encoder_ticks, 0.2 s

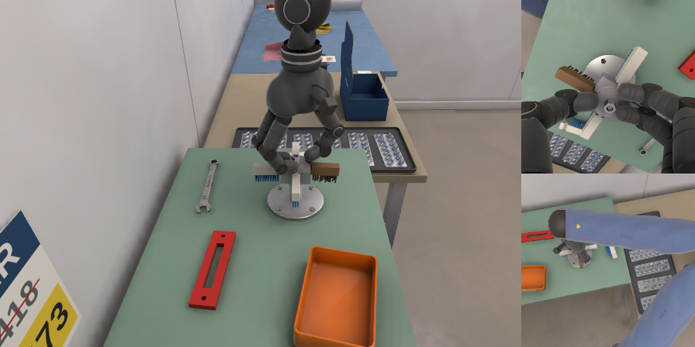R joints -21 125 26 127 -70 25 140, 561 -437 977, 0 0 -100, 99 11 0, 20, tips 0 -22 159, 15 20 160, -15 21 160. Torso joints 540. Base. Camera 767 70 1360, -20 -78 -59, -96 29 -5
1811,3469,2342,3496,1255,2337,3640,20,0,-22,159,15,20,160,-15,21,160,540,0,0,2048

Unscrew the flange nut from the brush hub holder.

1806,3460,2354,3493,1246,2335,3772,21,0,-23,159,15,20,160,-15,21,160,539,0,0,2048
